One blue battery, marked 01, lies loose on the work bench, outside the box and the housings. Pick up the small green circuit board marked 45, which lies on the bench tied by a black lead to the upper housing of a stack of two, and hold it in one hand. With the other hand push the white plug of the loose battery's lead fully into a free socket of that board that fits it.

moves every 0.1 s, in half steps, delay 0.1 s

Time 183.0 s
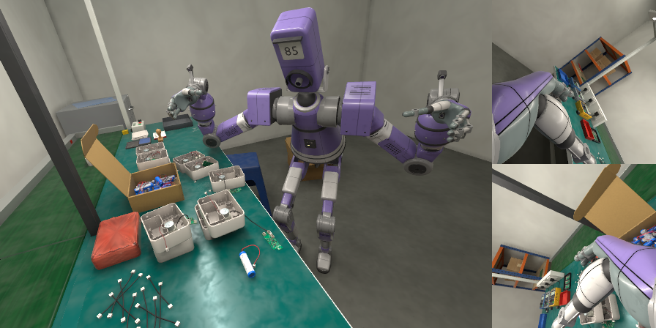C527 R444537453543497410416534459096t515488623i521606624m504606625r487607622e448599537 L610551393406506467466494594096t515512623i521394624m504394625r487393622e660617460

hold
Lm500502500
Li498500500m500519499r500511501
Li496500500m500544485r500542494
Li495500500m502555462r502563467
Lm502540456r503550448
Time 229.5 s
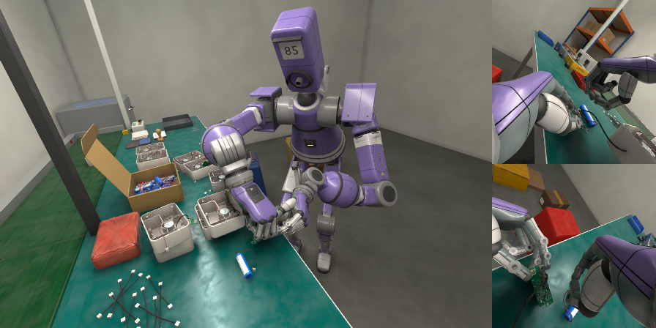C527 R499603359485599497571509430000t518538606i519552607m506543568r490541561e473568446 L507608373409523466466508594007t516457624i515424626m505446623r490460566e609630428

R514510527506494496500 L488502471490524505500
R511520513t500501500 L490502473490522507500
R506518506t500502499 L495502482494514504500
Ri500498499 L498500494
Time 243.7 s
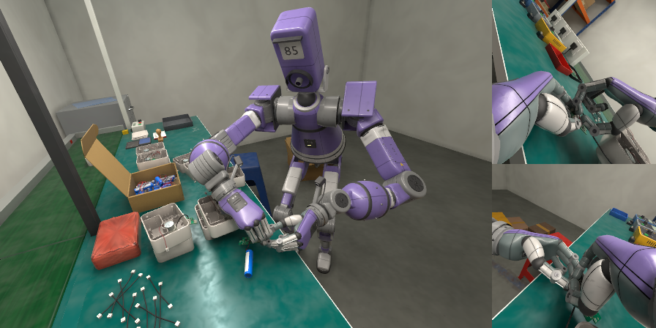C527 R501606362530595505552488416000t518539607i519555608m507544571r490541562e469579450 L503606364400508505504495600007t514458623i515424626m504446623r490460566e619616414

R502506500t500504498m500500498r500500499
Ri501495498m500500497r500500497
Rt500505497i501495497m500500497
Rt500506497i501494497m500500497r500500497
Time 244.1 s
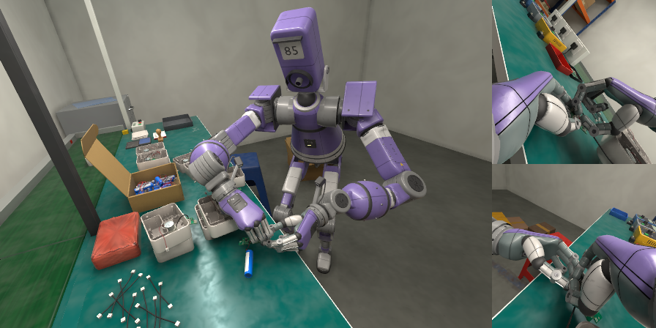C527 R501607362530595505552488416000t518539606i519555608m507544568r490541560e469579450 L503607363400509505504495600007t514458623i515424626m504446623r490460566e619616414

Rm500500497r500501497
Rt500507496i501493496m500500497
R500504500t500508496i501492496m500501498r500501498
R500506500t501511494i502489494m500501498r500501499
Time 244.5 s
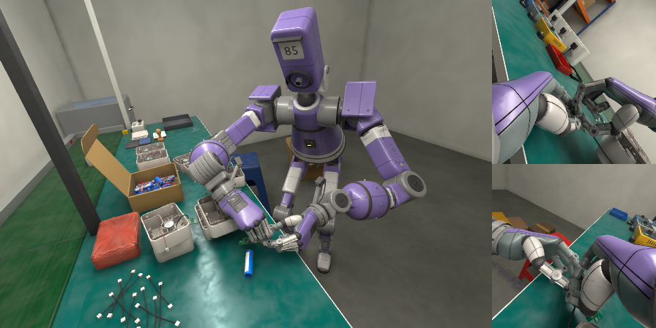C527 R501607362530595505552488416000t518539606i519555608m507544564r490542557e469579450 L503606363400509505504495600007t514458623i515424626m504446623r490460566e619616414

R502508500i502489493
R502510500t501512493
R504510502
R504512502
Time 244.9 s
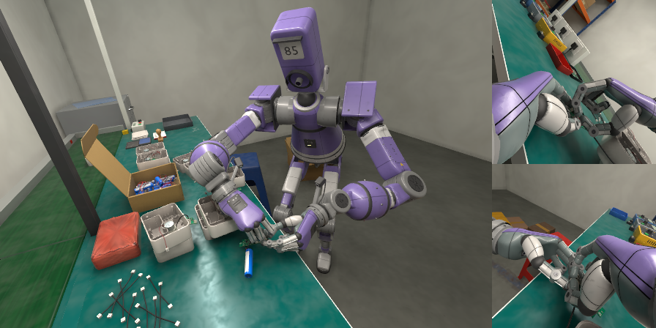C527 R501608362530595505552488416000t519539606i524555608m507545563r490543556e469580450 L503607364400509505504495600008t513458623i515424626m504446623r490460566e619616414

R504512500
Re498498502
Lt501494498
hold
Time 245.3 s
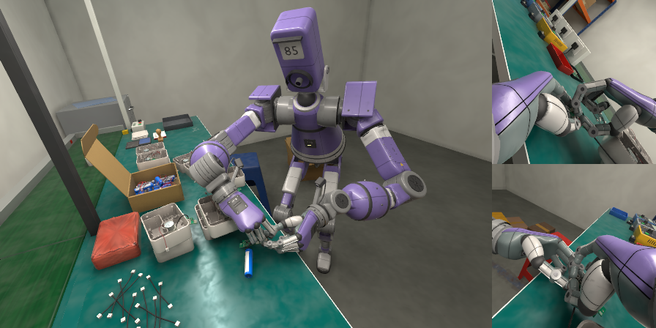C527 R501608362530595505552488415000t519539606i524554608m507545563r490543556e469580451 L503607363400509504504495600008t513458623i515424626m504446623r490460566e619616415

hold
R504512502t500514492i497488492
R504514502t500516491i497486491
R504516500
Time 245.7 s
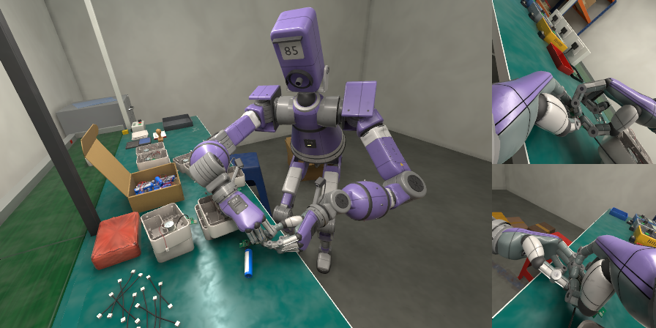C527 R501608362530595505552488416000t518539606i522555608m507545563r490543556e468579451 L503607363401509504504495600008t513458623i515424626m504446623r490460566e619616415

R502518500i501485490r500500499
Rt503516491
hold
hold
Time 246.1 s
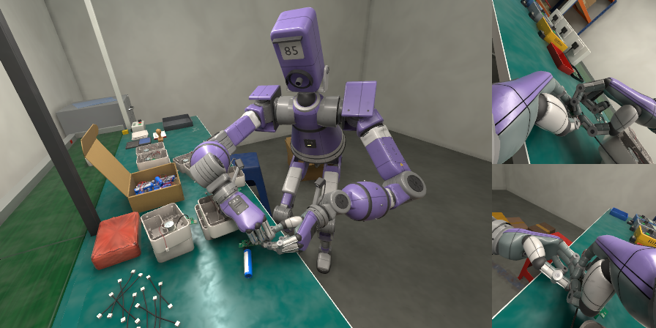C527 R501608362530595505552488416000t516539606i519555608m507545563r490543555e468580451 L503608363401509504504495600008t513457623i515423626m504445623r490460566e619616415

hold
R502518500t504518489i503482488
R502520500t504519488i503482487
R504522500
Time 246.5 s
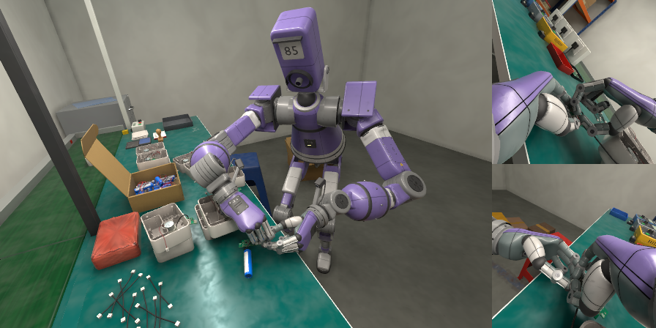C527 R502608362530595505552488416000t516539606i519555608m507545563r490543555e469580451 L503608363401509504504495600008t513457623i515423626m504445623r490460566e619616415

R504524502
hold
hold
hold
